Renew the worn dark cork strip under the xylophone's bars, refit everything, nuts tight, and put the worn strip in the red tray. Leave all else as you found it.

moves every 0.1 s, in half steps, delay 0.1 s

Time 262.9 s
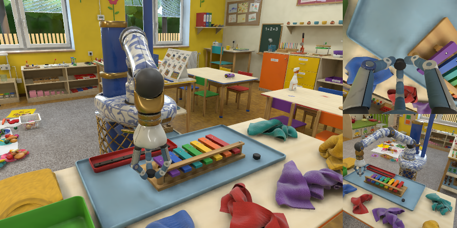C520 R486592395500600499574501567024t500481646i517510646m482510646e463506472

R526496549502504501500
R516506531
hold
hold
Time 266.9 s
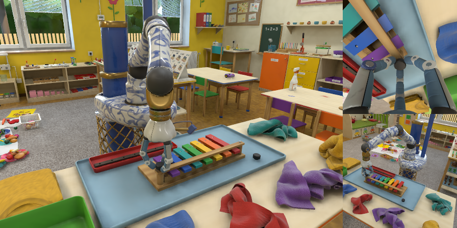C520 R490596404500600500435500424024t500481646i517510646m482511646e484504479

R500502500498610499500
R500502500500610500500
R500502500500610500500
R500502500498610499500
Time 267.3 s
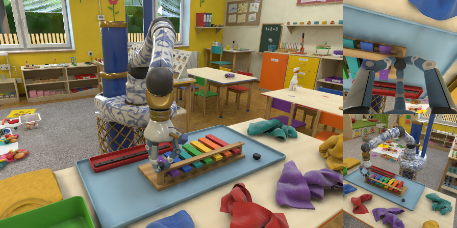C520 R490596404500600500400500496024t500481646i517510646m482510646e488506480

R500502500497610501500
R500502500499610502500
R500502500500612500500
R500502500500604500500
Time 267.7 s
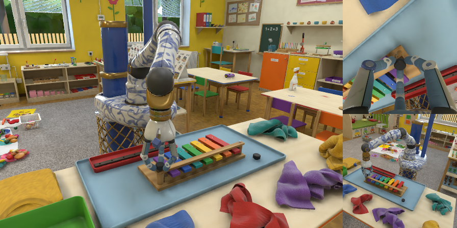C520 R490596404500600500429500570024t500481646i517510646m482511646e493508480

R500502500500564500500
hold
R500502500498504499500
hold
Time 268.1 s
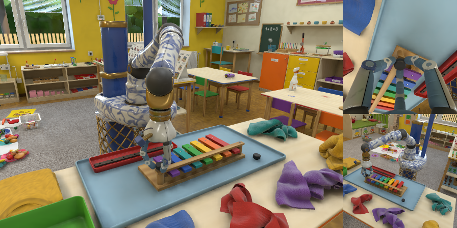C520 R490596404500600500452500588024t500481646i517510646m482511646e495509481

R500502500500500500500
hold
hold
R500502500500498500500t500503499i494498497m505497497
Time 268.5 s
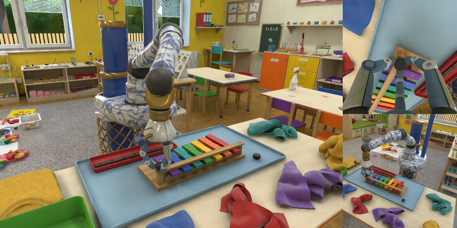C520 R490596404500600500452500588024t500481646i517510646m482511646e495509481

R500502500500492500500t500501500i498499499m502499499
R500502500500474500500t500499500i501500500m499500500
R500502500500452500500t500499500i501501500m499501500
R500502500500424500500t500498500i502501500m498501500
